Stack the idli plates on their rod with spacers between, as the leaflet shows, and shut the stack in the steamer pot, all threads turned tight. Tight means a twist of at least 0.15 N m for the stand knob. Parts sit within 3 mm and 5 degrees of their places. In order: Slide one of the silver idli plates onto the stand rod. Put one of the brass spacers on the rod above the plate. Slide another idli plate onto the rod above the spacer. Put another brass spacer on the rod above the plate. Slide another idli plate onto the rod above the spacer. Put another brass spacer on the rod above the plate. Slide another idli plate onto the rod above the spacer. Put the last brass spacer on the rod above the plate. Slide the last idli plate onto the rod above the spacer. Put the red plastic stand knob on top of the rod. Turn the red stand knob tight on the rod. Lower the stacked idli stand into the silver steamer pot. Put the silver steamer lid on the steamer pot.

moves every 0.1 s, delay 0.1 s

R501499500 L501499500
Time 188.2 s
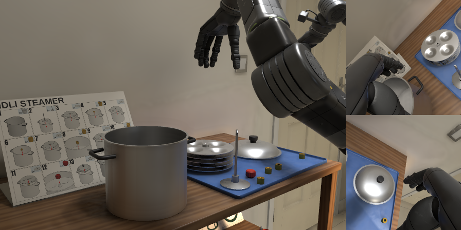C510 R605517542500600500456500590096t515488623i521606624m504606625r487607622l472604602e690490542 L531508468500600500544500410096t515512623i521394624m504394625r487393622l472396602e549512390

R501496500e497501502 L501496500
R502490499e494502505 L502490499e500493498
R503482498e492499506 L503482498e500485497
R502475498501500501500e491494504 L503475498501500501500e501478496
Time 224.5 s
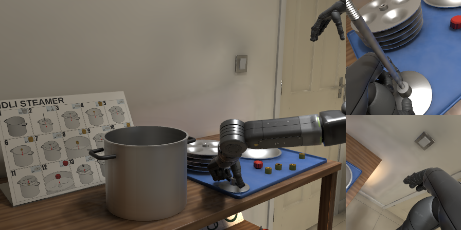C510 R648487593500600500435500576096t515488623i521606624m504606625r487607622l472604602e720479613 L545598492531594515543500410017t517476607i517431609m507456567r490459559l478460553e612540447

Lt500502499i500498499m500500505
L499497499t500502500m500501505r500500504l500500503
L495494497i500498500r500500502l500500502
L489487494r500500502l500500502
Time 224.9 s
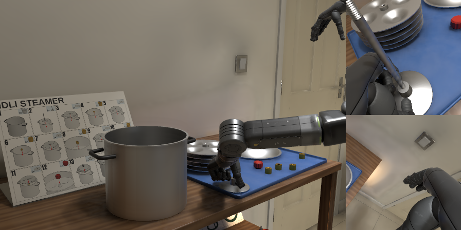C510 R649487593500600500435500576096t515488623i521606624m504606625r487607622l472604602e720479613 L545598492531594515543500410019t517477606i517429607m506457573r490459564l478460558e612540447

L486482492
L487483493
L492488496r500501501
hold
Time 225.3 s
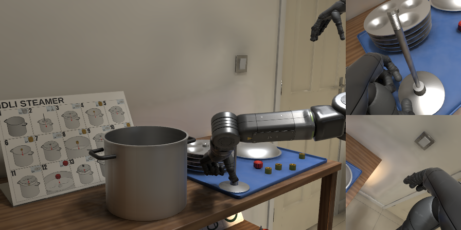C510 R648487593500600500435500576096t515488623i521606624m504606625r487607622l472604602e720479613 L539592489531594515543500410020t517477607i517429608m506457574r490459566l478461559e608538454

hold
hold
L501496505500498500500
L499492513500497500500
L495486526500494500500
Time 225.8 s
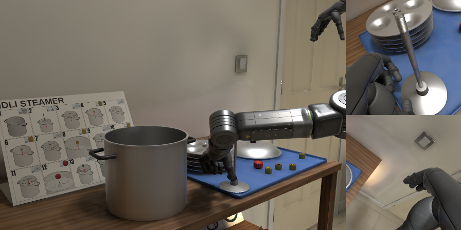C510 R648487593500600500435500576096t515488623i521606624m504606625r487607622l472604602e720479613 L539592489531594515544500410020t517477607i517429608m506457574r490460566l478461559e607538456

L492482537500492500500
L490478547500489501500
L489476550500488501500
L489475552500488501500
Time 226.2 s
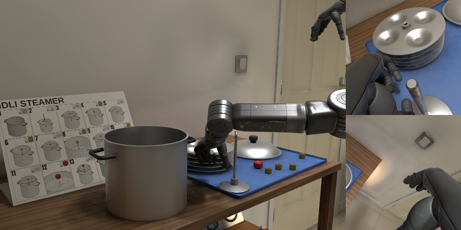C510 R648487593500600500435500576096t515488623i521606624m504606625r487607622l472604602e720479613 L535586503530594518553499415020t517477607i517429608m506457574r490460566l478461559e607537458

L489475552500488500500
L489476551500488500500
L489476551500488501500
L490480546500489501500
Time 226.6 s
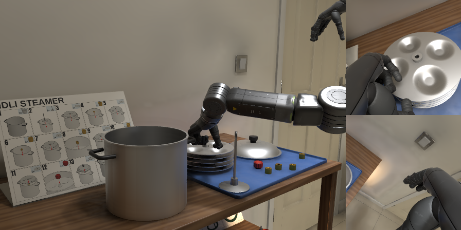C510 R648487593500600500435500576096t515488623i521606624m504606625r487607622l472604602e720479613 L529577523527594522566499425020t517477607i517429608m506457574r490460566l478461559e604536467

L492485537500490501500
L496496523500492501500
L499504511501495501500
L501506503
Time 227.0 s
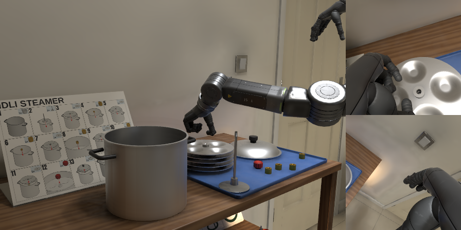C510 R648487593500600500435500576096t515488623i521606624m504606625r487607622l472604602e720479613 L525571538523594525575499434020t517477607i517429608m506457574r490460566l478461559e602534477

L502502500501499500500
L502499500
hold
hold
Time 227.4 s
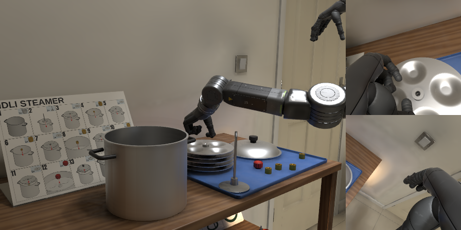C510 R648487592500600500435500576096t515488623i521606624m504606625r487607622l472604602e720479613 L525574539522594527577500436020t517477607i517429608m506457574r490460566l478461559e602535477

L503502502500499500500e501499497
L505507504499497500500
L508514506499495500500
L511518508500494500500
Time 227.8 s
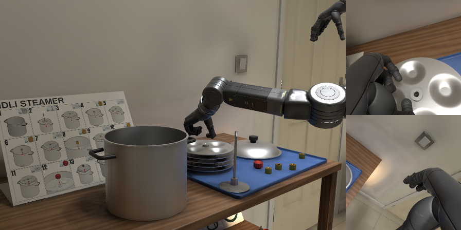C510 R648487593500600500435500576096t515488623i521606624m504606625r487607622l472604602e720479613 L525575540522594527578500437020t517477607i517429608m506457574r490460566l478461559e602536476

L510519506500495500500
L507516504500497501500
L504512502
L503509501500499500500
